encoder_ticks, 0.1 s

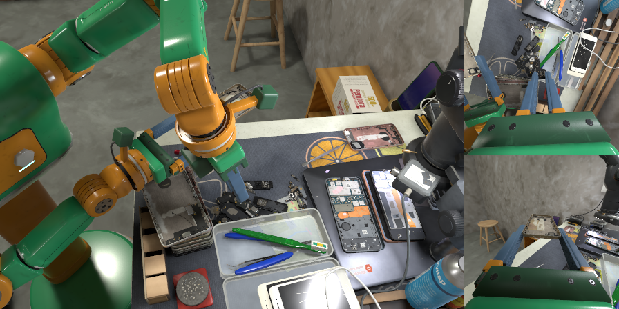R joints 30 -11 -72 92 -153 20 0, 266 299 136, 17 99 1, 99 -17 -1, 69. L joints -45 145 59 93 109 -88 -62, 411 207 168, 19 20 -96, 93 -34 11, 14. Torso joints 643. Camera 565 -36 640, -34 49 -80, 80 61 4
2392,1918,1234,3096,311,2272,2048,69,1537,3693,2715,3101,3289,1043,1341,14,643

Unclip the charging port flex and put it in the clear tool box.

2393,1918,1234,3095,312,2271,2048,59,1506,3677,2723,3117,3264,1096,1252,11,643
